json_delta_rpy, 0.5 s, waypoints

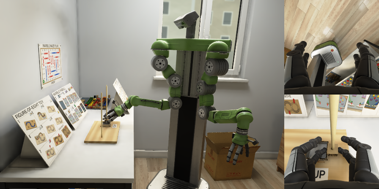R 283 -517 816, 44 -69 -57, -84 -54 0, 50, tips 18 -33 146, 18 33 147, -18 23 149, -18 -22 149. L 246 397 751, 0 0 -100, 91 -41 0, 126, tips 18 74 147, 18 -74 147, -18 -74 147, -18 74 147. Base. Camera 1482 398 1350, -87 -45 -22, -47 88 4

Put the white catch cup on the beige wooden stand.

{"right": {"position": {"x": -0.2, "y": 0.6, "z": 0.0}, "rotation": {"roll": 0.3, "pitch": 0.1, "yaw": 0.0}, "grip": 0.42, "thumb": {"thumb_x": 0.0, "thumb_y": -1.0, "thumb_z": 0.0}, "index": {"index_x": 0.0, "index_y": 2.0, "index_z": 0.0}, "middle": {"middle_x": 0.0, "middle_y": 13.6, "middle_z": -1.4}, "ring": {"ring_x": 0.0, "ring_y": -15.2, "ring_z": -1.4}}, "left": {"position": {"x": -0.1, "y": 0.0, "z": 0.0}}, "base": {"forward": -0.1, "left": 0.0, "turn_left": 0.0}}
